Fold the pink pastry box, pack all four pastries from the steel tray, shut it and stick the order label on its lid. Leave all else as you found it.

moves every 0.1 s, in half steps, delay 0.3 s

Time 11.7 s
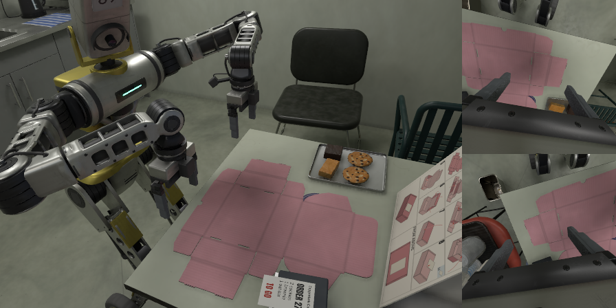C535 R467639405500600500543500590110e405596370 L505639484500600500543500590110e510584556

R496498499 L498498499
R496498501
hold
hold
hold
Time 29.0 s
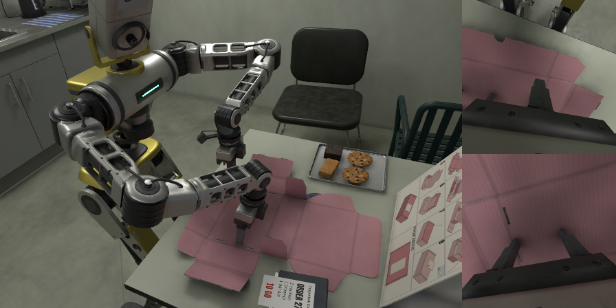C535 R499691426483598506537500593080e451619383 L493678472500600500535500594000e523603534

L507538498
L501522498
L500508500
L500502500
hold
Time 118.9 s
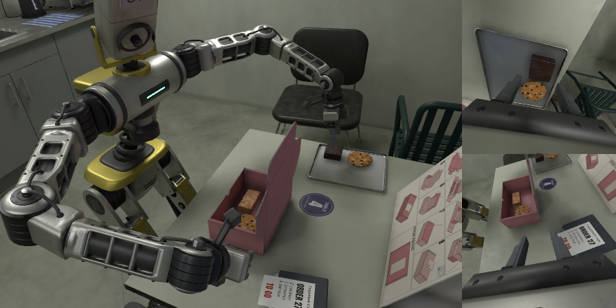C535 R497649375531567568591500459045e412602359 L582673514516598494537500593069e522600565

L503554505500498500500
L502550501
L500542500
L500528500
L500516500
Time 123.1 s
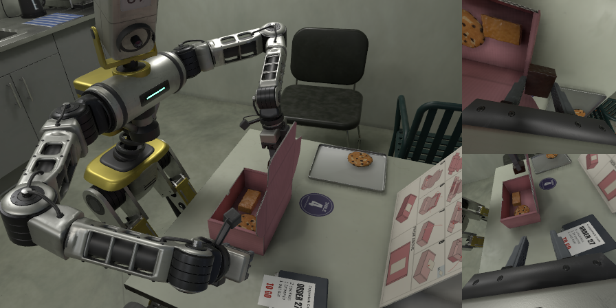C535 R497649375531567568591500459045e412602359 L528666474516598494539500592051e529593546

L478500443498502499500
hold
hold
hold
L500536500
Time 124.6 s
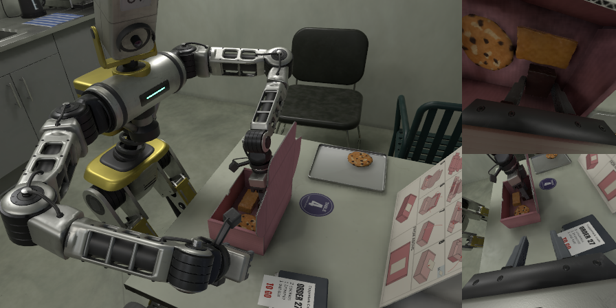C535 R497649375531567568591500459045e412602359 L519688451516598493541500591055e531604517

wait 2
L500454500
L499408502
L502390507500498500500
L504402520500496500503
L513434552501490498500
L522468586501486498504
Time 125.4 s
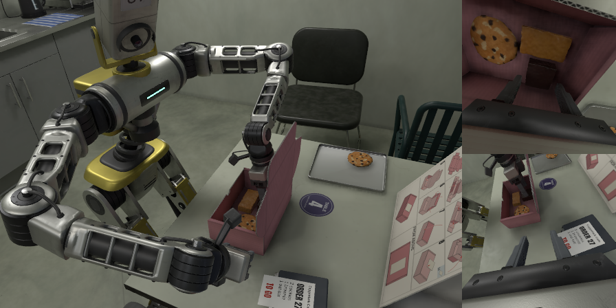C535 R497649375531567568591500459045e412602359 L519678451516598493541500591068e531599519

L527490604501482496500
L528498607501482496500e485494606
L529500605501482496500
L533502604501480496505
L545504599501478496500
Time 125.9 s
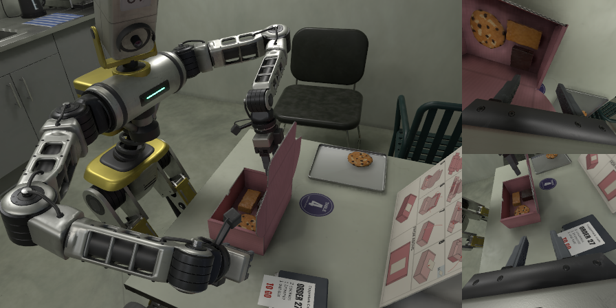C535 R497649375531567568591500459045e412602359 L523663464518598494533500594073e530591538

L559508589501478496503
L576510573501478496500
L589514556499478496500
L600516535499480496500e496500507
L607516520501480496505
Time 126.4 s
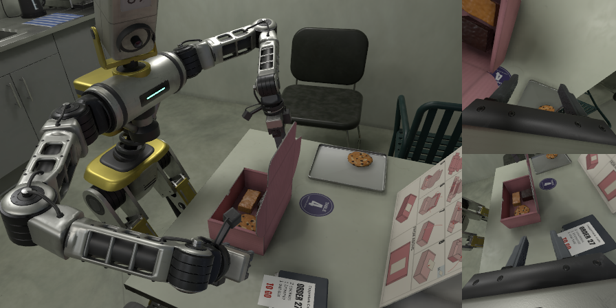C535 R497649375531567568591500459045e412602359 L535664494523597498513499599081e522594565

L608516510502480494500
L607518505499482496500
L608518503499482496500
L608516503499482496504
L608516503499482496500
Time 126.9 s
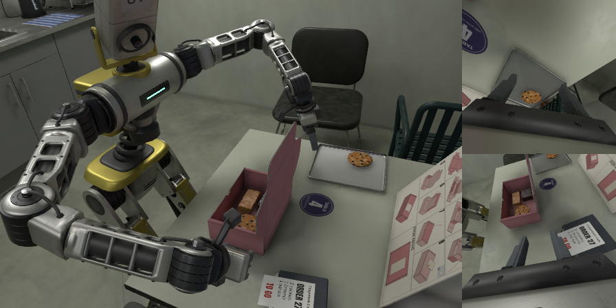C535 R497649375531567568591500459045e412602359 L561668503526597503493499600086e521596566

L606516503500482494500
L590514500500484494500
L570510498499488496500
L546508499499492498500
L530506499
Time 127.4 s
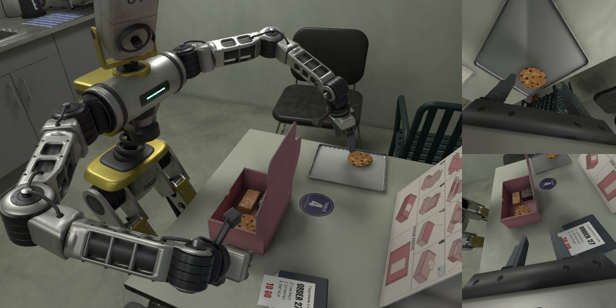C535 R497649375531567568591500459045e412602359 L588672505528596507478499598090e528599552

hold
hold
hold
hold
L502524499
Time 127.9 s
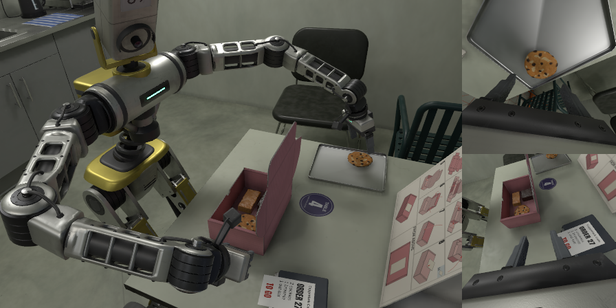C535 R497649375531567568591500459045e412602359 L602675505529595509470500596090e531603542

L502550499
L501560498
L501554498
L500542500
L500530500
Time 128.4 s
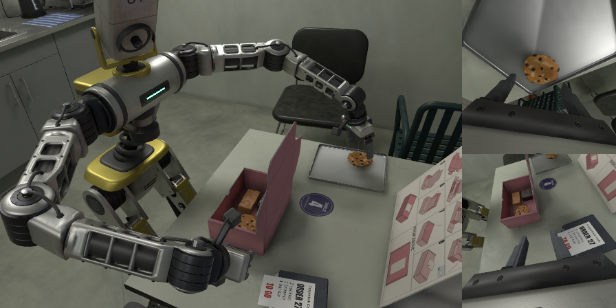C535 R497649375531567568591500459045e412602359 L602680505529595509470500595090e531605541

L500516500
L501506498
hold
hold
L500500500500500500497
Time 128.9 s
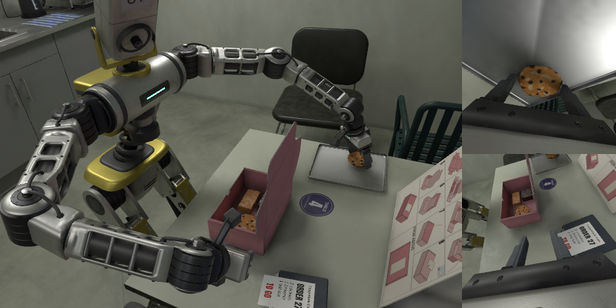C535 R497649375531567568591500459045e412602359 L602690505529595509470500595090e531611538

hold
L500500500500500500497
hold
L500500500500500500497
hold
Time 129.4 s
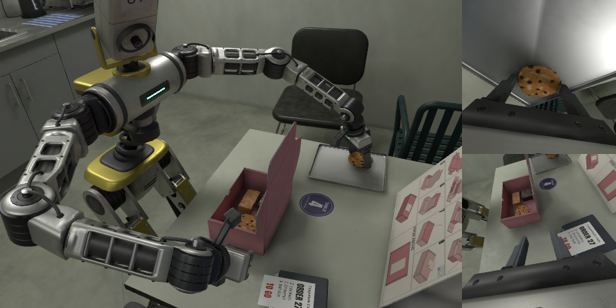C535 R497649375531567568591500459045e412602359 L602690505529595509470500596087e531611538

L500500500500500500497
L500500500500500500497
L500500500500500500497
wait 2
L500492500500500500497
L500476500
L500438500500500500497e502460513
L498408501500498500497
L481400501500496500500
L470426501500496500497
L481466501
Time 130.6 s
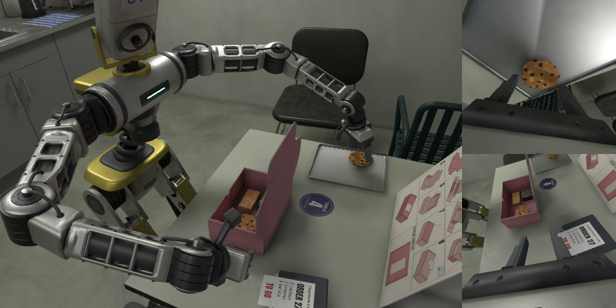C535 R497649375531567568591500459045e412602359 L602681505530595509470500595078e531607540

L496494501501498502497
hold
L501500498500500500497
hold
L500500500500500500497
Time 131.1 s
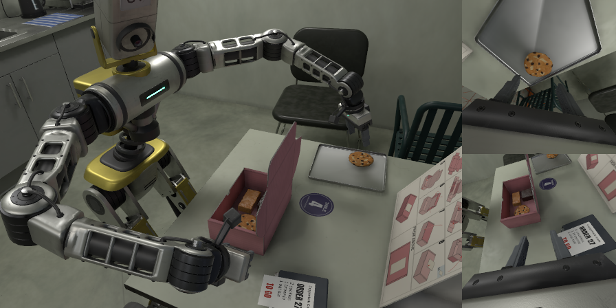C535 R497649375531567568591500459045e412602359 L598668505529595510468500595072e530598546

hold
L500500500500500500497
hold
L500500500500500500497
hold
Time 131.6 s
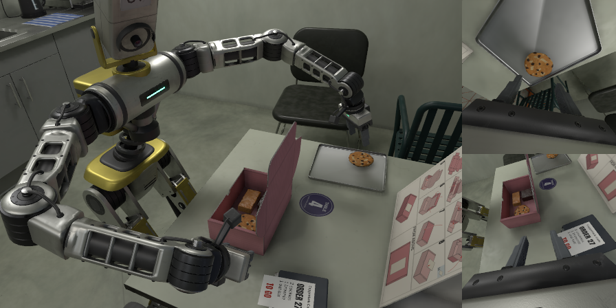C535 R497649375531567568591500459045e412602359 L598668505529595510468500595063e530598546

L506508500
L512518502500502500505
L515522500
L515520500500502500520
L513518500
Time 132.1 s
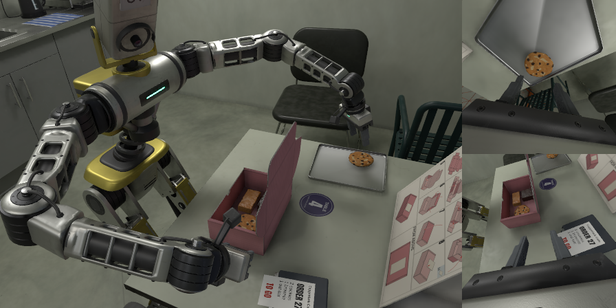C535 R497649375531567568591500459045e412602359 L599669505529595510468500595061e530598545

L510514501500502500506
L506510500
L502506501
hold
L502500501
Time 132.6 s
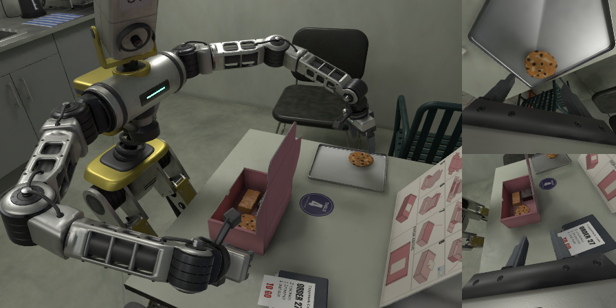C535 R497649375531567568591500459045e412602359 L603674505529595510470500595092e531602541

hold
hold
L500524500
L500550500
L500560500
